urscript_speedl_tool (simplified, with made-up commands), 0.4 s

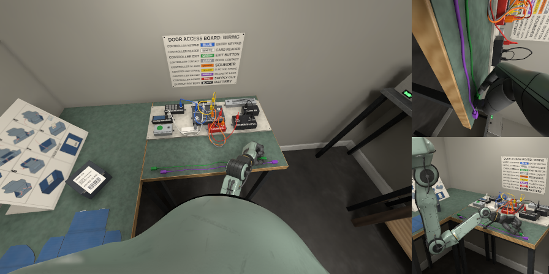R 284 702 396, 82 57 6, -9 2 100, 5, tips 19 39 149, 21 74 150, 8 52 90, -13 48 80. Base. Head 14 53. Camera 1568, 0 80 60, 100 0 0

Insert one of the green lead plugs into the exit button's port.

speedl(in_tool([0.000, 0.000, 0.000, 0.00, 0.00, 0.00]), a=5)
rq_move(255)
set_thumb([0.001, 0.011, 0.000])
set_index([0.003, -0.019, 0.001])
set_middle([0.000, 0.000, 0.000])
set_ring([0.000, 0.000, 0.000])
set_base([0.000, 0.000, 0.000])
set_head([0.00, 0.00])
